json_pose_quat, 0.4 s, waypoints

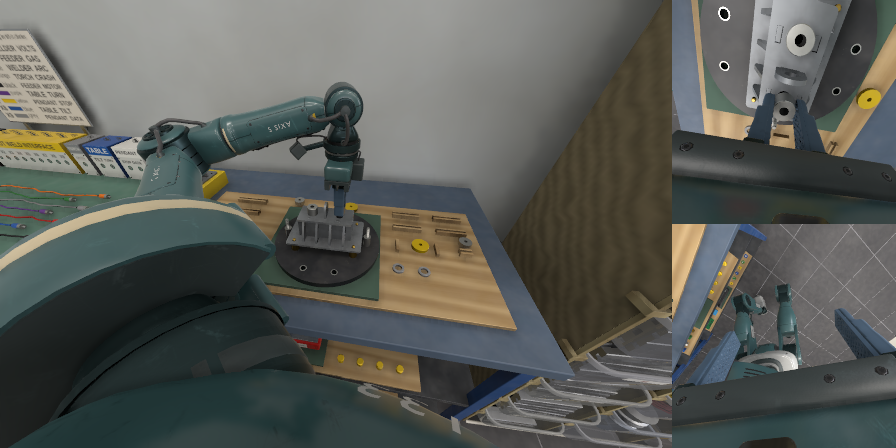R 303 -180 344, 0 0 -100, 0 -100 0, 110. L 365 373 143, -1 0 -100, 77 63 -1, 22. Base. Head 49 40. Camera 85 65 440, 50 58 -64, 76 -65 0
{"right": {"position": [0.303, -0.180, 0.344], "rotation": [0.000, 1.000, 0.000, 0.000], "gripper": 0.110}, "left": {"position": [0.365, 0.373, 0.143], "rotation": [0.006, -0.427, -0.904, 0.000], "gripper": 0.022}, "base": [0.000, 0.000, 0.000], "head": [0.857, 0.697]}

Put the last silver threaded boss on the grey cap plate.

{"left": {"position": [0.365, 0.374, 0.140], "rotation": [0.005, -0.420, -0.907, 0.001], "gripper": 0.014}}
